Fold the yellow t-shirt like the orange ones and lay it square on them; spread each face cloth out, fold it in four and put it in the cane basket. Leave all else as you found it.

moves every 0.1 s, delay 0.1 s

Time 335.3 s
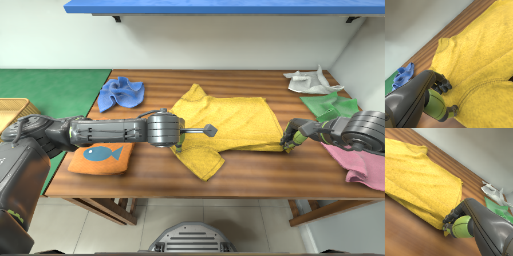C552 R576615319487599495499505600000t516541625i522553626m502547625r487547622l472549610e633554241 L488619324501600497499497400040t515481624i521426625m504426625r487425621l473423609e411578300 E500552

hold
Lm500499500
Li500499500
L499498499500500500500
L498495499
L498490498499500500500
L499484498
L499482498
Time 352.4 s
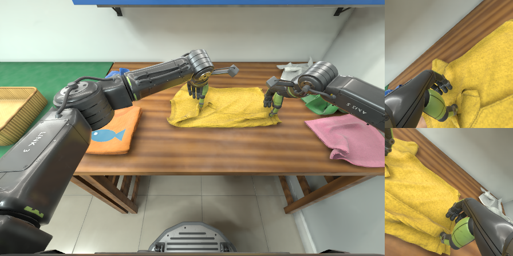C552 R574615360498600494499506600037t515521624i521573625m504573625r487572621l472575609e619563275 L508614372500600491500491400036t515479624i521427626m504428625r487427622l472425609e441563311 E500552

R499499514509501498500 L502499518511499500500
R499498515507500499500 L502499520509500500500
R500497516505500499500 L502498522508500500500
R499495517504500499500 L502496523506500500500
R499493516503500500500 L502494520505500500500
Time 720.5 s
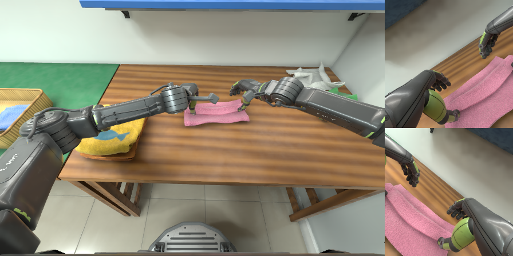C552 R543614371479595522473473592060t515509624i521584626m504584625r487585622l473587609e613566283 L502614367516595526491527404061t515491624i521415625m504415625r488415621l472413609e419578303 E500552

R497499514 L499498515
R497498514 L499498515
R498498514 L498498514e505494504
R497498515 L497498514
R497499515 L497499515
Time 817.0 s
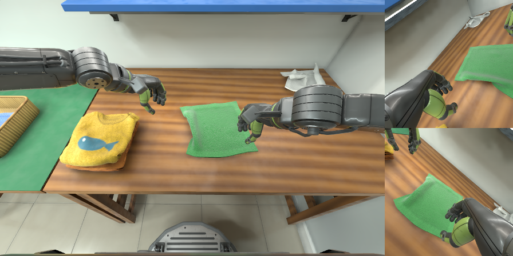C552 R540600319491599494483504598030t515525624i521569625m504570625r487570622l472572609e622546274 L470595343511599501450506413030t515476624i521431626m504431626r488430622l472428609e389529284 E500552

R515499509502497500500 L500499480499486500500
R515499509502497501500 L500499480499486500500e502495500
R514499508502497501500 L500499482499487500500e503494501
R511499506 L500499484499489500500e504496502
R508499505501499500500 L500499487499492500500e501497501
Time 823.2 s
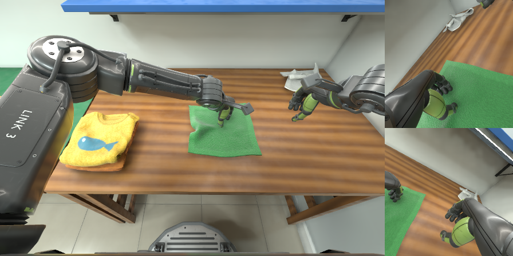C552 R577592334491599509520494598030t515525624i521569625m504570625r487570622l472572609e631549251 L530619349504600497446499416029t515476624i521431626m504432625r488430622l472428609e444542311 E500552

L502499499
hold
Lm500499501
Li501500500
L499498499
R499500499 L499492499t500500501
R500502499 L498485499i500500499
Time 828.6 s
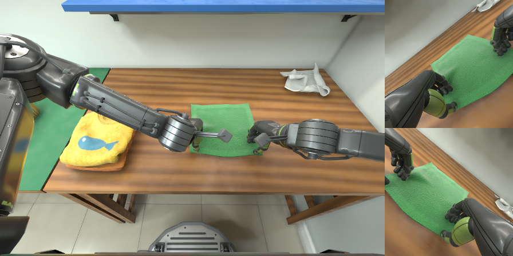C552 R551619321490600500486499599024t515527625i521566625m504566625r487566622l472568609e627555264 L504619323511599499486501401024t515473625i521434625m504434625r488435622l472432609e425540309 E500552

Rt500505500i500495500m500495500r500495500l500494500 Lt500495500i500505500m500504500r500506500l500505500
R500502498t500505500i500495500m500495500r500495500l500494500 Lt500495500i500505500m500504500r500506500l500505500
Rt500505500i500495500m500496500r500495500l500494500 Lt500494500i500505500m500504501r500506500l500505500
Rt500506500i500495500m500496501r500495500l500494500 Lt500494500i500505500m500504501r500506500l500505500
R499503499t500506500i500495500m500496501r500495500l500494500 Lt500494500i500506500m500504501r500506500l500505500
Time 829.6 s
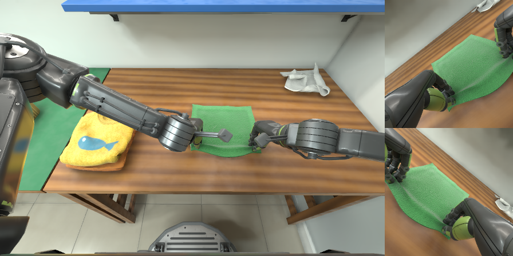C552 R551619321490600500486499599002t515536626i522554627m504553626r487550622l472550610e627555264 L504618324511599500485501401002t515463626i521445627m504446626r487452621l472448609e425540309 E500552

R500503498499500500500t503536484i498481492m500491495 L498502498t503464483i498521491m501509495
Rt506548473i497475487m501488493 Lt506452473i497527487m501512493
hold
R500502499t507546474i500474487
hold
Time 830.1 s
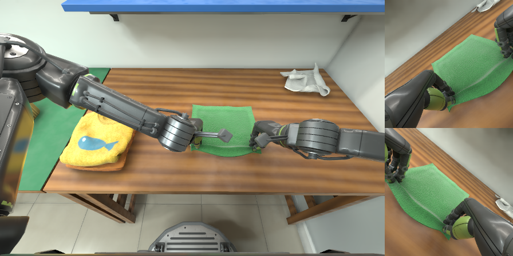C552 R551619321490600499486499599000t515537626i520553626m505553625r487547622l473549610e627555264 L504618323511599499485501401000t515462626i521446627m504448625r487453621l472451609e425540309 E500552

hold
hold
R499503499 L499502499
hold
R499502499
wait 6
R499499501 L499500500
R499495503 L499496500
R499490507 L499491502499500500500
R499486509 L499487504
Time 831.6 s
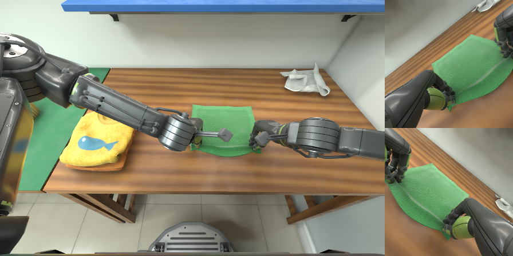C552 R551618321490600499486500599000t515538626i521553626m506553626r487547622l473549610e627555264 L504618323511599499486501401000t515462626i521446627m504448625r487453621l472451609e425539309 E500552

R499484510 L499486505
R499485510 L499485506500500500500
R499485511 L499485508
R499486511 L499486510
R500486512 L499486512e499489497
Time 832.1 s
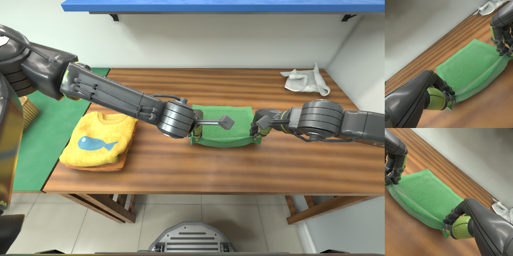C552 R551611327490599499486500599000t515538626i521553626m506553626r487547622l473549610e626552266 L504611327511599498486500401000t515461626i521446627m504448625r487453621l472451609e423535307 E500552

R499487512 L499487513
R499487513500500500500 L499488513
R499488512 L499488514
R499488513 L499488514
R499489514 L499489513
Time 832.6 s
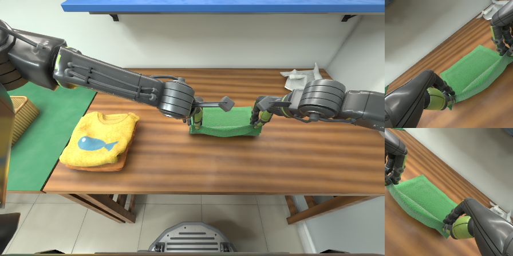C552 R551605334490599498486500599000t515538626i521553626m506553626r487547622l473549610e624550269 L504605334511599498486500401000t515461626i521446627m504448625r487453621l472451609e422531306 E500552

R499491513 L499491512
R499492510 L499492511
R500494508 L499494508
R499495505 L499496506
R499497502
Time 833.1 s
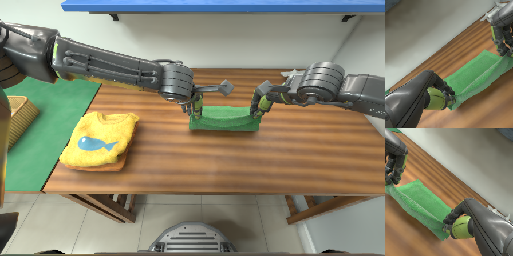C552 R551600341490599498486500599000t515538626i521553626m506553626r487547622l473549610e622548273 L504600341511599498486499401000t515461626i521446627m504448625r487453621l472451609e422530305 E500552

hold
L500499499
hold
L499499499
hold
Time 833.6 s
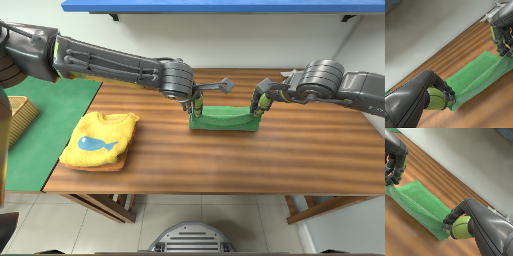C552 R551600342490599498486500599000t515538626i521553626m506553626r487547622l473549610e622548273 L504600342511599498486500401000t515461626i521446627m504448625r487453621l472451609e422530305 E500552

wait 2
R499499502499500500500 L499499503499500500500
R500500506 L500500507
R501502509498500499500 L501503510498500501500
R501504511 L501504513e509502503
R501505511498500500500 L501505514498500500500e508502503
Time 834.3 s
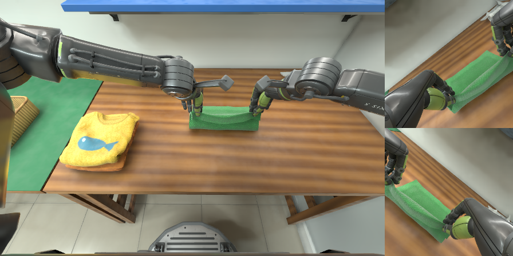C552 R551601344490599496486502599000t515538626i521553626m506553626r487547622l473549610e621548275 L504601344510599496486498401000t515461626i521446627m504448625r487453621l472451609e423531306 E500552

R501506510498500500500 L501505513498500500500
R500507510 L501506511
R500508509499500499500 L500507510499499500500
R501508508 L500508510
R501509507499500500500 L501509509
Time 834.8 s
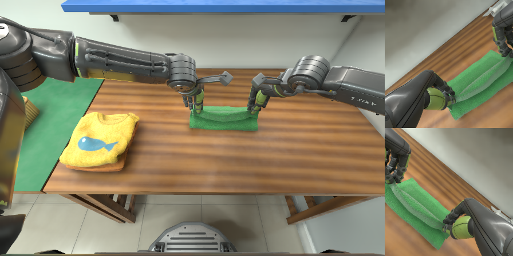C552 R552605350491599493486505599000t515538626i521553626m506553626r487547622l473549610e618549279 L505605351510599493486494401000t515461626i521446627m504448625r487453621l472451609e426533307 E500552

R501510507e496500505 L501511508
R501511506 L500512507500500500500
R500510505500500500500 L499512506499500500500
R500510504 L499509505
R500508503 L499507503
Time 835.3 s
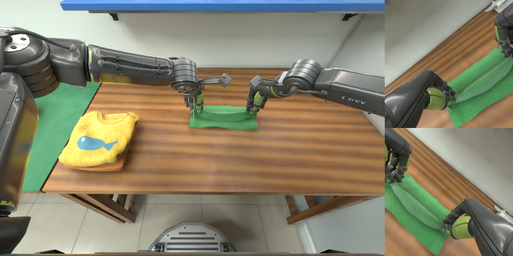C552 R553611354491599492486507599000t515538626i521553626m506553626r487547622l473549610e616550281 L506611356509599491487493401000t515461626i521446627m504448625r487453621l472451609e429539309 E500552

R500505501 L500505501
L500503500
R499500499 L499500499
R499499499
hold
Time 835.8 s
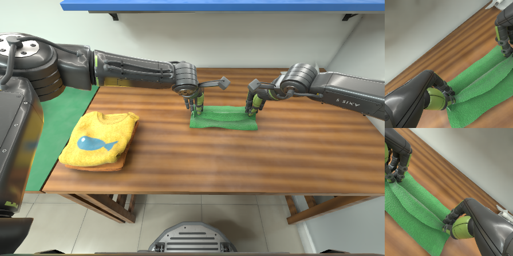C552 R553614355491599492486507599000t515538626i521553626m506553626r487547622l473549610e616551282 L506614357509599492486493401000t515461626i521446627m504448625r487453621l472451609e429540309 E500552

hold
Rt506544475m499488494l499500500 Lt505455475i497527487
Rt503530486i499487494m499498497r499509501l497508502 Lt503470485i499513494m500501497r499491502l497492502
Rt500497498i500511500m499516500r498524502l496520502 Lt500503498i500490500m500487500r499478502l497479503
Rt500474499i500525500m500528500r499536501l499531500 Lt499526499i499476500m500469500r499470501l500467500
Rt500468499i500526499m500524500r501524499l501526499 Lt500533499i498472498r500473499l502472498
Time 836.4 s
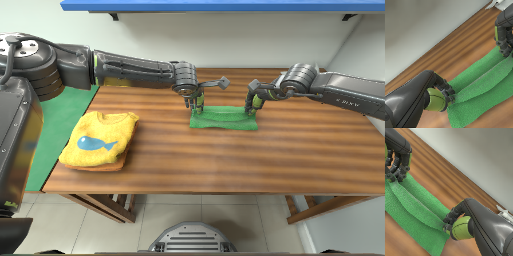C552 R553614355491599492486507599006t515539624i521558626m504562625r486563624l469563612e616551282 L506613357509599492487493401005t515461624i522441627m504440625r486438623l469437612e429540309 E500552

Ri500523499m500518500r502511498l502516498 Li499478498m500481499r501484499
Rt500489500i500510499m500507500r501506498l503509498 Lt500511499i500490498m500494499r501491499l502493499
Rt500498500 Li500497500
Ll501499500
hold
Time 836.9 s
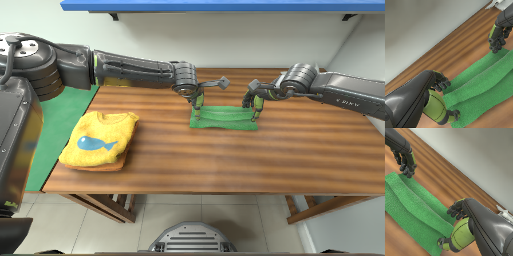C552 R553614355491599492486507599060t515509624i521584626m504584626r487584621l473587609e616551282 L506613357509599492487493401061t515491624i521415625m504416625r487415622l473413610e429540309 E500552

Li500501500
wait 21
R499499499501499501500 L499499499502501500500
R499498499504498502500 L500499499504502499500e499499500
R499498498507498502500 L500499498507503497500
R498499498509498503500 L500499497509503496500
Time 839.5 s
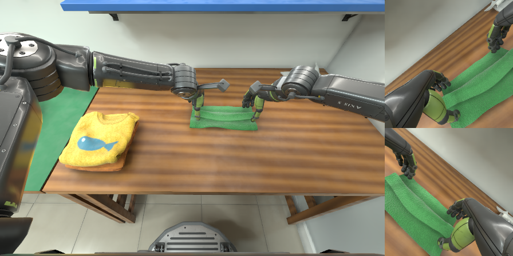C552 R553614355489599496484502599060t515509624i521584625m504584626r487585621l473587609e617551281 L506614357510599496485497401060t515491624i521416625m504416625r487415622l473413609e429540309 E500552

R498500498510497503500 L500500497510503496500
R498498499510498503500 L501499498510502497500
R498498500510499503500 L502499499511501497500
R497498502511499503500 L502499501511501497500e497506500
R496498506510500502500 L501498506510500498500
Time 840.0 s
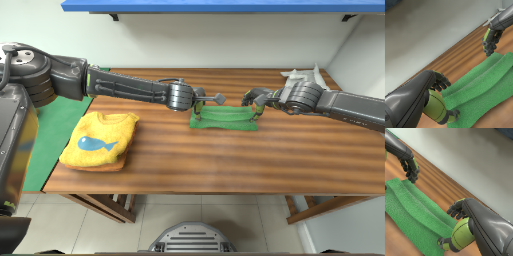C552 R552614356483598514481483597060t515509624i521584625m504584626r487585621l473587609e621555275 L508614358517598514481518403060t515491624i521416625m504416625r487415622l473413609e424543309 E500552

R496498511508500502500 L502497511508500498500
R497498513505500501500 L502498514505500499500
R498498514 L500498514
R498499514 L500498514
R498499514 L500499514
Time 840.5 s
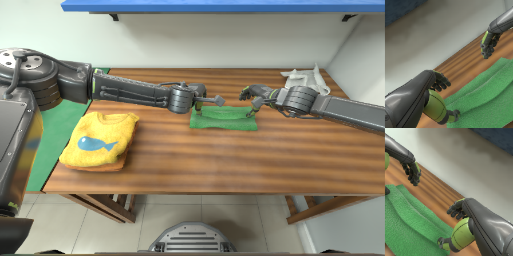C552 R551613363481595523482473595060t515509624i521584625m504584626r487585621l473587609e620558276 L508613365518595524481527406060t515491624i521416625m504416625r487415622l473413609e425546309 E500552

R499498514 L500499514
R499498515 L500499514e506498501
R499498515 L499499514
R499498514 L499498515
R499498515 L499498515
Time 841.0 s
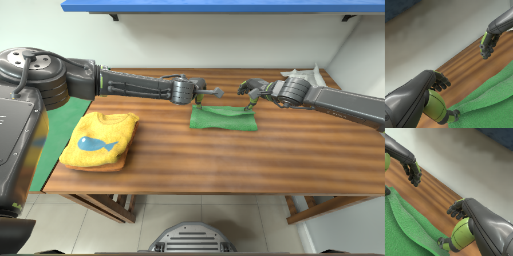C552 R551613371481595523481473595060t515509624i521584625m504584626r487585621l473587609e616557281 L509613373518595524481527406060t515491624i521416625m504416625r487415622l473413609e428546310 E500552

R499498516 L499498516
R499498514 L499498514
R499497511 L499497511
R500494507 L500494507
R499490504499500500500 L500490504499500500500
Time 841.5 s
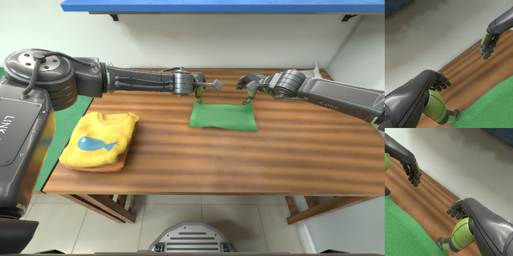C552 R551613379481595523481473595060t515509624i521584625m504584626r487585621l473587609e612557286 L509613381518595524481527406060t515491624i521416625m504416625r487415622l473413609e431547310 E500552

R499487502 L499486502e505488500
R499486501498500499500 L499485501499500500500e503487499
R499487500 L499487499498500500500
R498490499499500500500 L499490499
R499494499
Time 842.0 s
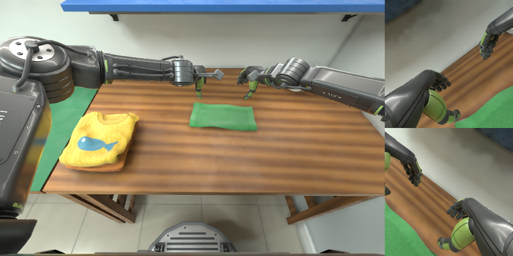C552 R551607380482596521481476595060t515509624i521584625m504584626r487585621l473587609e611553288 L509607382518596521481524405060t515491624i521416625m504416625r487415622l473413609e433542310 E500552

hold
L499499499
hold
R499499498t500506500i500495500m500495500r500495500l500495500
R499499495499503499500 L496499496
R500498492498507499500t500506500i500495500m500495500r500495500l499495500 L492498492499500501500
R500496489498511499500t499500500i500499500m500499500r500495500l499496500 L488497488
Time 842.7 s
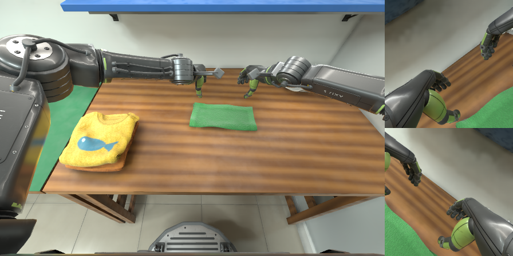C552 R551606379482596520483477596052t515513624i521581626m504581626r487581621l473583609e611552287 L509606381518596521481524405060t515491624i521416625m504416625r487415622l473413609e432541310 E500552

R501496486497513498500t500510499i500495499m500497499l500497500 L486497485499499501500
R501497485497515498500t500502500i500497500 L484496484499499501500
R501496486497515498500t501513498i500492499m500495499e496494502 L484495484499500502500
R500497487497515499500t500498500i500500501m500499500 L483495484
R500497488497515499500i500501500 L483495484499500501500
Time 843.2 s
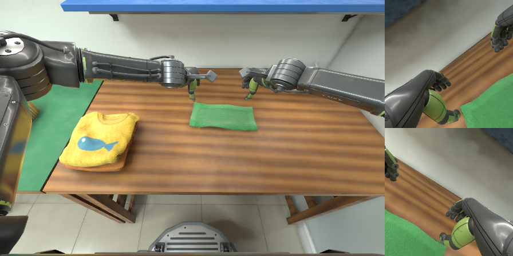C552 R552605373490598518507482598040t515521624i521575625m504576625r487577621l473579609e611551287 L501605374516597519481522404060t515491624i521416625m504416625r487415622l473413609e424538308 E500552

R501498488497515500500 L482495484499499501500e484491493
R501498489497515500500 L482494485
R501499489497515500500 L482493485499500501500
R501499489497515500500 L481493484
R500499490498515500500 L481491485499500501500
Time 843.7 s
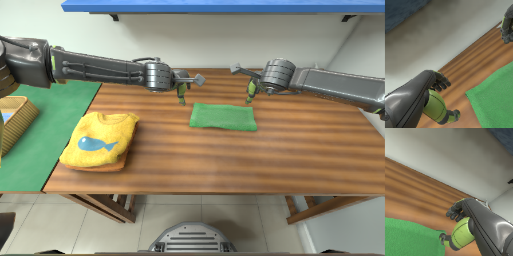C552 R553605367495599516535487593043t515518624i521576625m504576625r487577621l473579609e609550290 L492602366514597518482520404060t515491624i521416625m504416625r487415622l473413609e414534303 E500552

R500499490498515500500 L481489485499501501500
R501500490498515501500 L481488485499501501500e483489487
R501500491498515501500 L480488485499500501500e483489486
R502500491498516501500 L480488485499500501500e482491485
R502500491498516501500 L479487486499501501500e481492484
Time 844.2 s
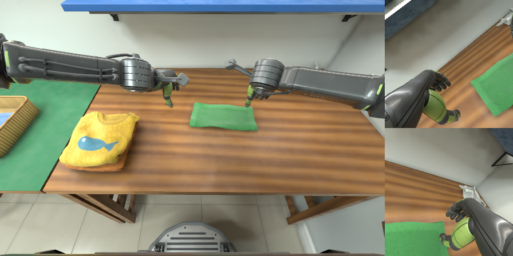C552 R554605362498599513560491580043t515518624i521576625m504576625r487577621l473579609e605550293 L482597358512598517481519404060t515491624i521416625m504416625r487415622l473413609e404529296 E500552

R501500492498515500500 L478488486
R501500493498515500500 L478488486
R500500493499515501500 L477488485500501501500
R501500493499515502500 L476488486
R501500494499515501500 L475489486
